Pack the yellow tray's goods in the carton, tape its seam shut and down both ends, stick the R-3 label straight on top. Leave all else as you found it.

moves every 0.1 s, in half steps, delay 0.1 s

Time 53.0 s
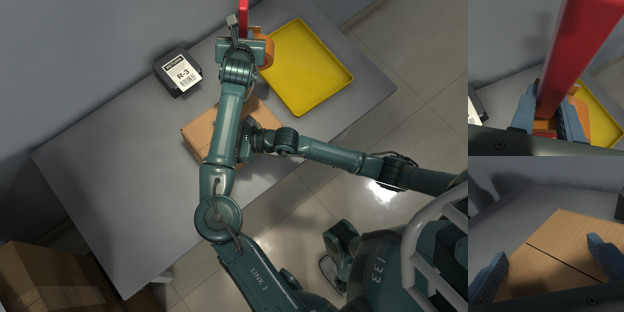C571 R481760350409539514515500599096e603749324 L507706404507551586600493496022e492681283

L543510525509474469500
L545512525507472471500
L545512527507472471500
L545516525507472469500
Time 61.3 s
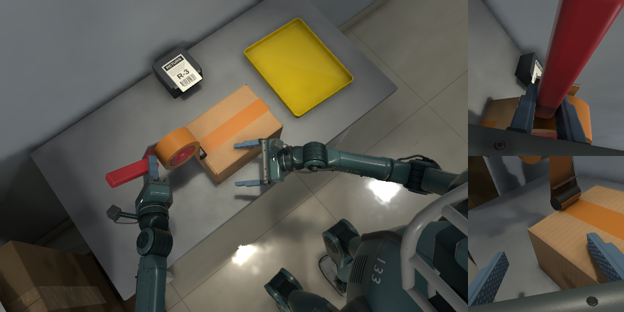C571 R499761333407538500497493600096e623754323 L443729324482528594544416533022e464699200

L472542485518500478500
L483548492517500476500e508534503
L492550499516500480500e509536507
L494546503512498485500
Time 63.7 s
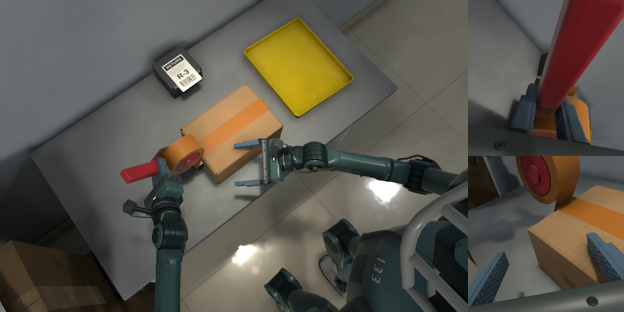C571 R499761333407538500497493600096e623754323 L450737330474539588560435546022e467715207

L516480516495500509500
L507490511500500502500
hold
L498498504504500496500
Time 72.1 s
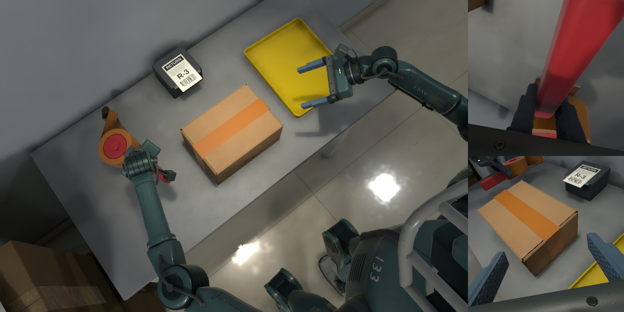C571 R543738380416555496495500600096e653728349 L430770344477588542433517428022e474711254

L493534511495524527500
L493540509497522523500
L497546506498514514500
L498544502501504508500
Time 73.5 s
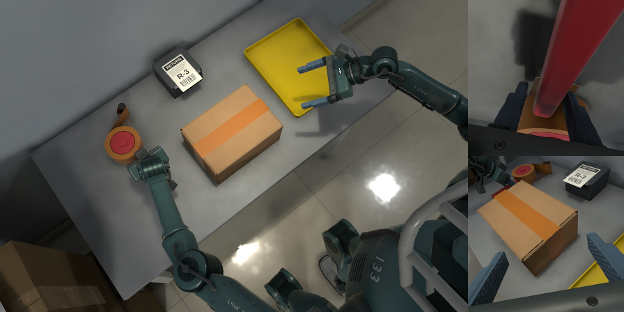C571 R543738380416555496495500600096e653728349 L428785347468585543420500440044e479716260

L504498496
hold
hold
hold
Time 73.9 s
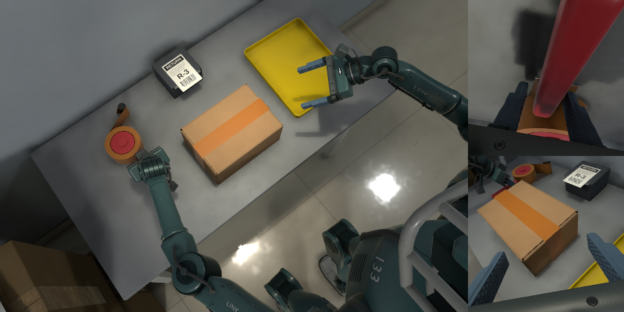C571 R543738380416555496495500600096e653728349 L429784346468585543420500440044e479716259

L504454498
L505410493
L505386489504498498500
L509390491505496491500e465466460
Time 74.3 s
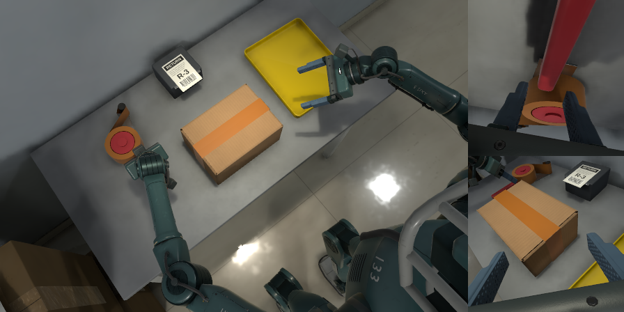C571 R543738380416555496495500600096e653728349 L430769345468584544420501440044e472710251

L511392491508494485500e472470465
L513398490512492481492
L513418486517488476500
L515440486521486469500
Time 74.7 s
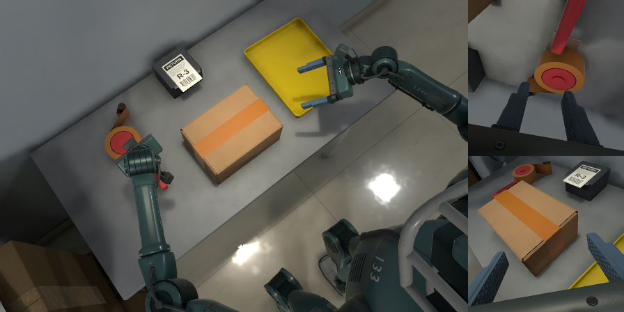C571 R543738380416555496495500600096e653728349 L432747342478583551426520435036e467705244

L514460482524484463500
L516472480526484461500
L516480478528482459500
L516484478529482458500
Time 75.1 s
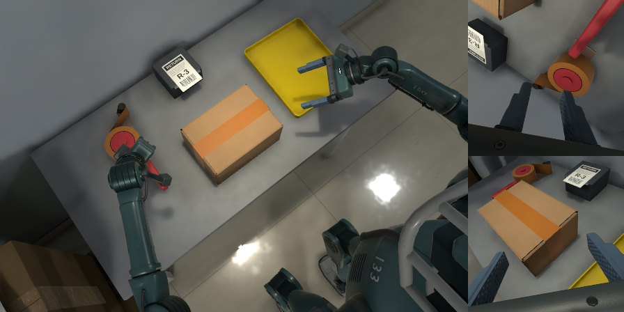C571 R543738380416555496495500600096e653728349 L435742339492578562442547434036e465707234

L513486474529482458500
L513490472528482459500
L511496473528482461500
L511504477526484463500
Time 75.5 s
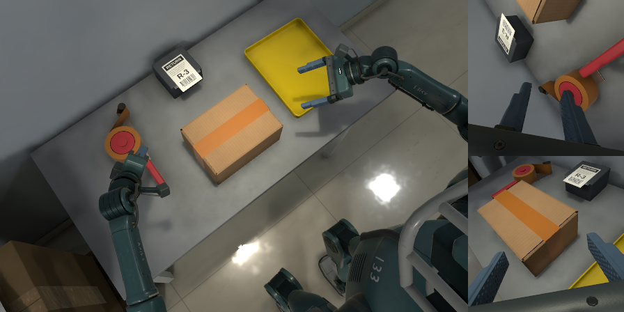C571 R543738380416555496495500600096e653728349 L438739333504564577468574441036e465712222

L510524485522486467500
L507546495521488471500
L505576506515490476500
L504588514512492483500
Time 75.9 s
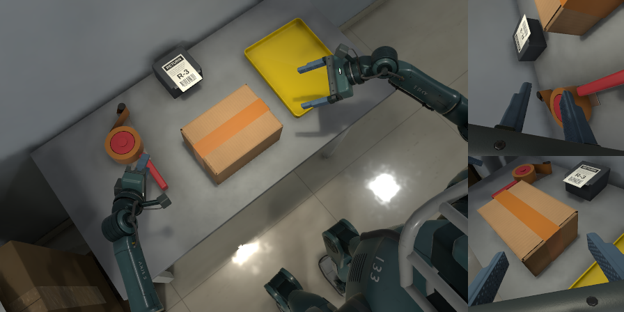C571 R543738380416555496495500600096e653728349 L439748331509550586490587451036e469720217

L503564512507494491500
hold
L500500500500500500500
hold
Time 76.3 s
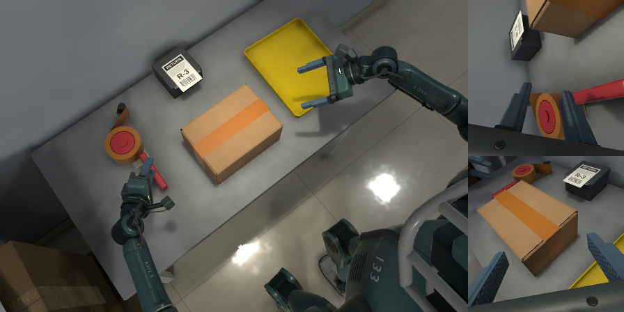C571 R543738380416555496495500600096e653728349 L440756333509547588495588453036e472725219

hold
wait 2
L500498500
hold
hold
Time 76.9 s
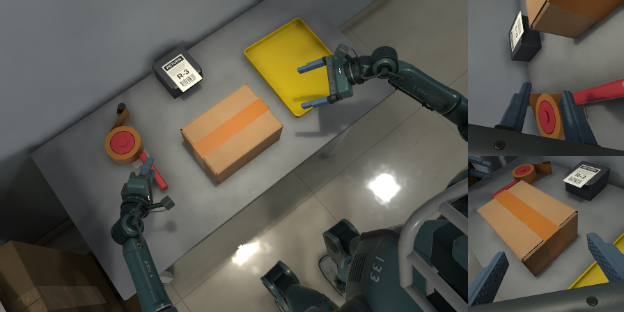C571 R543738380416555496495500600096e653728349 L440756333509547588495588453036e471724219

hold
B503500496
B511500483
B523501464
B533501447
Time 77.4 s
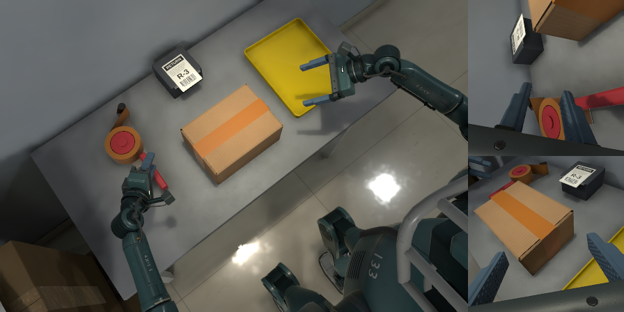C571 R547737385416555500500500600096e655728349 L441756343513547587493588454036e468724228

L498502504 B539500438
B541500436
B538500440
B530501451
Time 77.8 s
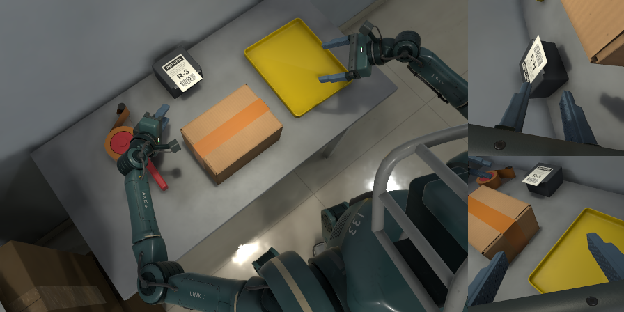C571 R562738404418555515518500598096e663728348 L451756382529547583485588456036e456724264

B519501468
hold
hold
hold
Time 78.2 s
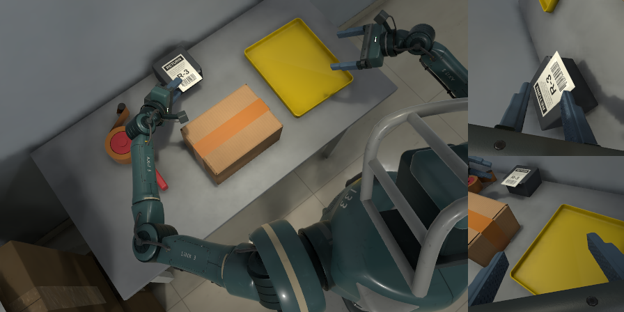C571 R568738409419555520524500597096e665728348 L456756393534547582482588456036e454724275

hold
hold
hold
L500506502
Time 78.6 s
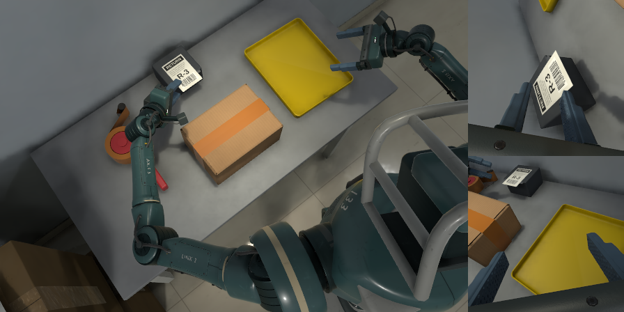C571 R568738409419555520524500597096e665728348 L456756393533547582482588457036e454724275

L501538510
L502568520
L507568527
L512548531
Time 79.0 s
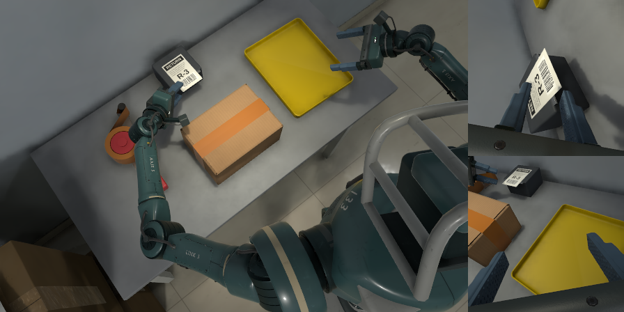C571 R568738409419555520524500597096e665728348 L456767396534547582482588457036e459729280

L514530535
L514522533500500500495
L508510521
L501496508500498502495
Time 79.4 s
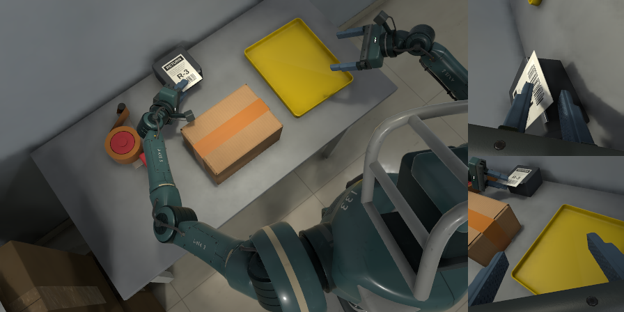C571 R568738409419555520524500597096e665728348 L459772403534547582483588457031e464730288

L498482502
L500476500500500500495
L500480500
L500492498500500500495
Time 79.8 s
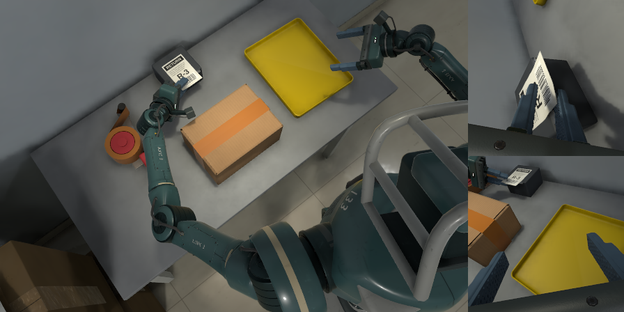C571 R568738409419555520524500597096e665728348 L459768403533547582482588457021e463729287

hold
L500502500500500500495
hold
L500500500500500500497
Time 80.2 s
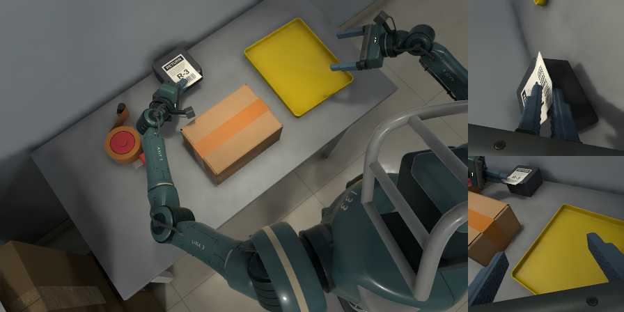C571 R568738409419555520524500597096e665728348 L459768403533547582482588457007e463729287

hold
L500500500500500500497
hold
hold
